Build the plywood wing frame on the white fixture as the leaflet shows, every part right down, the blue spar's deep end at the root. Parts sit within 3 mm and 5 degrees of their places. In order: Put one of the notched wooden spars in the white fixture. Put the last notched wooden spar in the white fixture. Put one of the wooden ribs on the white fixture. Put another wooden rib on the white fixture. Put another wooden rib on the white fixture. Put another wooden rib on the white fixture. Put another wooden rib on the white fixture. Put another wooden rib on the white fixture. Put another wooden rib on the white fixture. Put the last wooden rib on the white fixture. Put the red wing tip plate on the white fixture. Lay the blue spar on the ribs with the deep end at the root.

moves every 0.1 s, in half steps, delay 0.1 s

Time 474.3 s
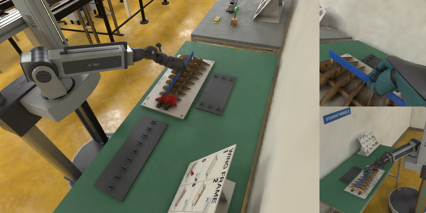C548 R509677485526591531594483471002t515540621i523559622m506554623r492528564l483531556e447630463

R502510496
R500508498
R500506498
R498502500
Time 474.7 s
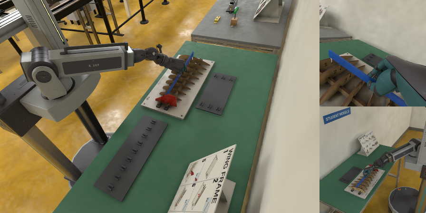C548 R509679484525591532594484471002t515540621i523559622m506554623r492528564l483531556e448632463

R496502500
hold
R502504498
R504506496
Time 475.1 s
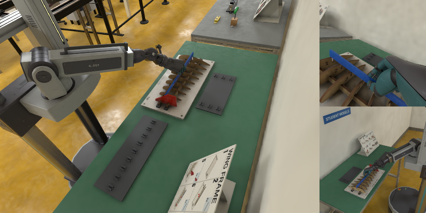C548 R509679485526591532594484471002t515540621i523559622m506554623r492528564l483531556e447632463

hold
R502500496
hold
hold
R502506498500500502500
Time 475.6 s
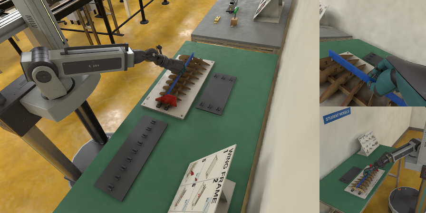C548 R509680484525591532594484471002t515540621i523559622m506554623r492528564l483531556e447633463

R502512498502500502500
R500516498
R500520496502500500500
R502526498
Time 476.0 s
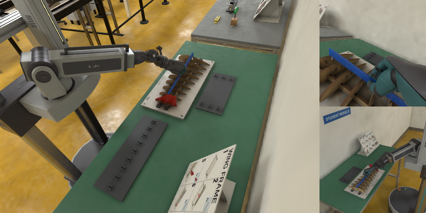C548 R509682485525591533594484471002t515540621i523559622m506554623r492528564l483531556e448634463

R502520498502500500500
R502508496
hold
hold
Rt499506498i500499500m500495498r500500499
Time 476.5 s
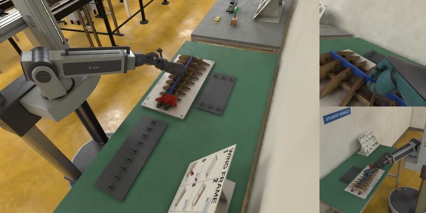C548 R509685485525591534594485471002t515539621i523559622m506554623r492528564l483531556e448637462

Rt501500500i500501500m500501500r500500499
Rt500499500r499500500
Ri500501500r499500500
Rt499499500i500501500m500501500r500500499
Ri500502500m500502500r501500500
Rt499495499i500506500m500505500l500500501
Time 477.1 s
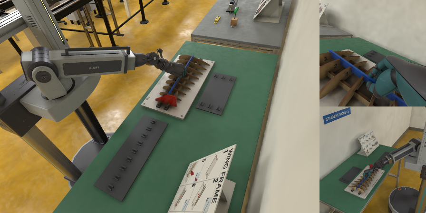C548 R509686484525591533594485471006t516537622i523560622m506555623r492528564l483531556e448638462

R500492498t499490500i500510501m500511500r499501506l500500502
R500480498t499490500m500510500l500500508
R500466498t500494501i501505501r499503507l500501510
R500454498m500503500r499502508l500501509
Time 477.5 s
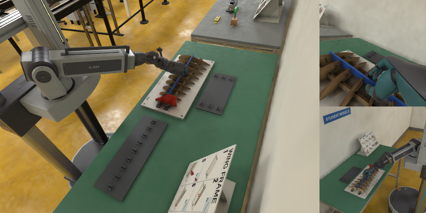C548 R509684484525591533594485471023t515529621i523569623m506564623r492529568l483531559e448636462

R502440498t500497500i500503500m500504500r500501507l500501505
R502422498t500494500i500507500m500507500
R502412496t500491500i500510500m500510500r500500502l500501502
R500410496t500489500i500511500m500511500l500501503
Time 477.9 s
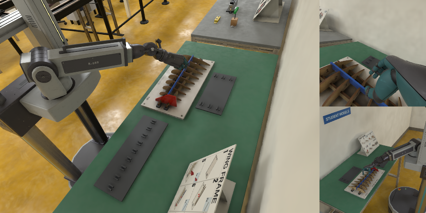C548 R509671485525591533594485471032t515525622i524573623m506570623r492531577l482532567e447625462

R502424498t500489500i500511500m500511500
R504446500t500488500i500511499m500511500
R504468498t500488500i500511499m500511500
R502488498t500488500i500511498m500512500l500500501
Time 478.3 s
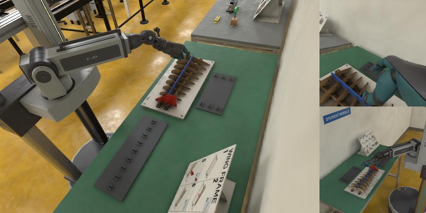C548 R509654485525591533594485471062t515510622i524588623m506585623r491531578l482532570e447613462

Rt500489500i500511498m500512500
Rt500489500i500510497m500512500
Rt500489500m500511500
hold
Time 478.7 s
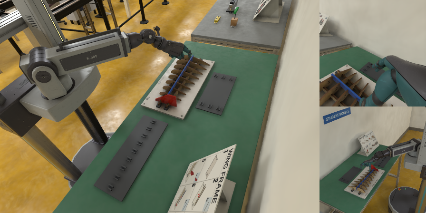C548 R510653485525591533594485471090t515496622i524601620m506600623r491531578l482532570e447611462

hold
hold
hold
hold
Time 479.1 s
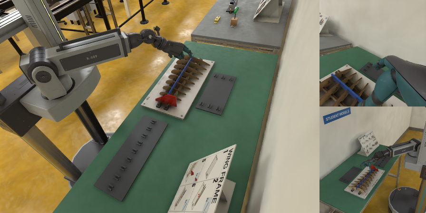C548 R510653485525591533594485471093t515490622i524604619m506605623r491531578l482532570e447611462

hold
hold
hold
hold
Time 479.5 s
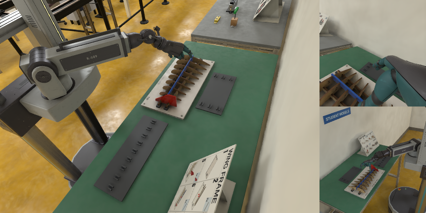C548 R510653485525591533594485471093t515490622i524604619m506605623r491531578l482532570e447611462

done
